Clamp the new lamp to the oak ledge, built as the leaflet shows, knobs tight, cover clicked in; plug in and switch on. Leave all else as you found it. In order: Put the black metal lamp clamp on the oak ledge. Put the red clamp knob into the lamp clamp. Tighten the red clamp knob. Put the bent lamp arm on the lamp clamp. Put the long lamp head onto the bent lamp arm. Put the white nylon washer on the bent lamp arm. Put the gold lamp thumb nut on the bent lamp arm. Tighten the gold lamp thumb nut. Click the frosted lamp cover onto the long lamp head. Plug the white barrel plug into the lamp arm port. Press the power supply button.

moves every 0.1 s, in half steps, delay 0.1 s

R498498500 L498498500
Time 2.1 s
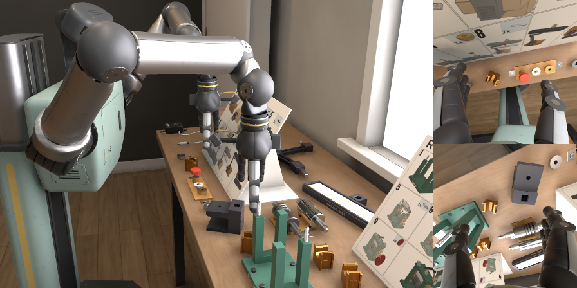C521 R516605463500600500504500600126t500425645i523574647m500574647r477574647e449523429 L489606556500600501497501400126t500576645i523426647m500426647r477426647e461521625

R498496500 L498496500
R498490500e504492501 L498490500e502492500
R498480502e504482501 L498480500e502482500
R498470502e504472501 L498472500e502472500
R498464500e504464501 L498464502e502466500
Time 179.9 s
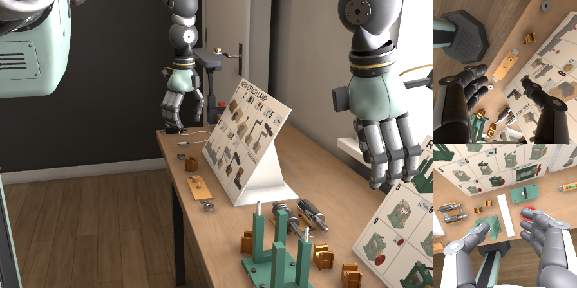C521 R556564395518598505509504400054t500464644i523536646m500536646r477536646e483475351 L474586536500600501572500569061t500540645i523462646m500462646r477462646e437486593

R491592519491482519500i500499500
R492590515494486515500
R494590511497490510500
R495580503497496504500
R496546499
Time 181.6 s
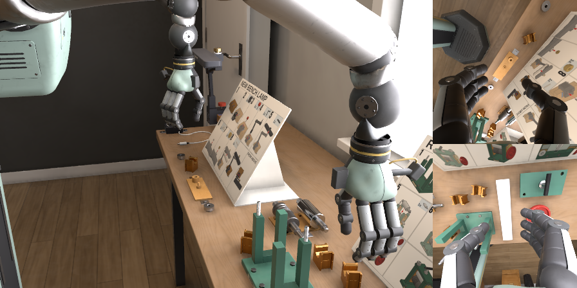C521 R554597399500600500524500403057t500462645i523536647m500536647r477536647e496489367 L473585536500600501572500569061t500540645i523462646m500462646r477462646e437486593

R498526500e503528508 L498528500e502532498
R498540500e503544506 L498540502e502544498
R498550500e505550507 L498550500e504548499
R498548500e505548507 L498548500e504546499
R498534500e503538506 L498536500e502536498
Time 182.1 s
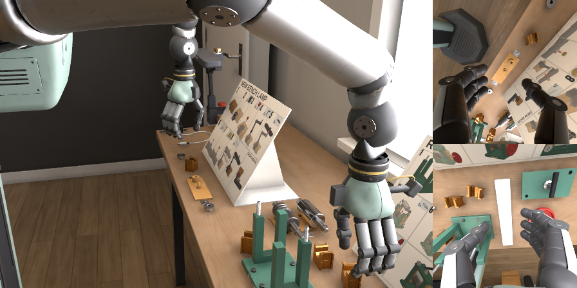C521 R554606399500600500524500403057t500462645i523536647m500536647r477536647e497497368 L473595536500600501572500569061t500540645i523462646m500462646r477462646e437495593

R496534499e501540504 L498536500e502538498
R496538499e503546505 L498540500e502544498
R498540500e503544506 L498540500e502542498
R500542500e503544506 L498542500e502544498
R498540500e503546506 L498540500e502544500
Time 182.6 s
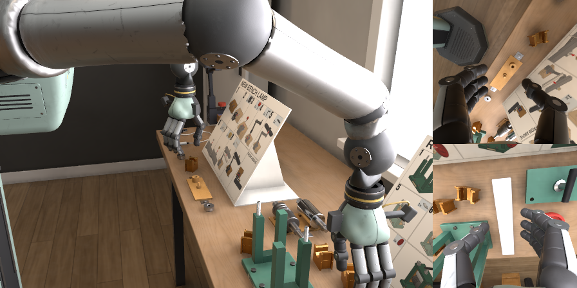C521 R554617399500600500524500403057t500462645i523536647m500536647r477536647e497508368 L473606536500600501572500569061t500540645i523462646m500462646r477462646e437506593

R498530500e501538504 L498532502e500536500
R498518500e501528504 L498518502e498526500
hold
hold
hold
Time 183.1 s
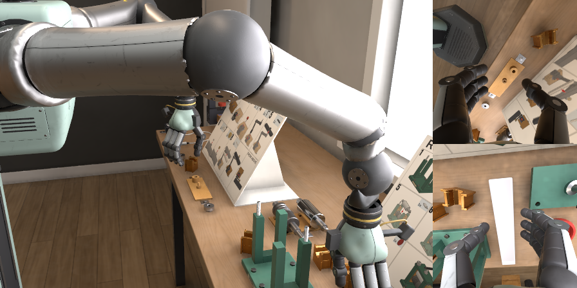C521 R555624399500600500524500403057t500462645i523536647m500536647r477536647e497516367 L473613537500600501572499569061t500540645i523462646m500462646r477462646e437514593

hold
hold
R496512501
R496526501t500505500i500497500m500497500r500497500
R496532499500498500500t500501500i500499500m500499500r500499500
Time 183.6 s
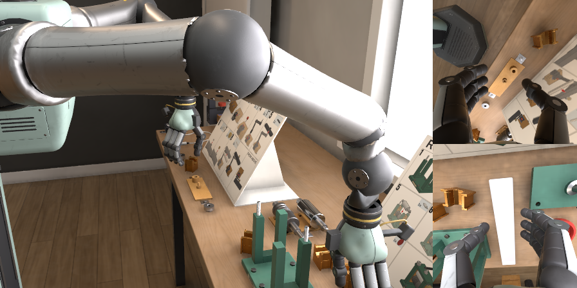C521 R554625399500600500524500403057t500462645i523536647m500536647r477536647e497517368 L473613537500600501572500569061t500540645i523462646m500462646r477462646e437514593

R498530500t500504500i500498500m500498500r500498500
R498526500t500500501
R498520500t500500501
R496512499t500499500
R498502502
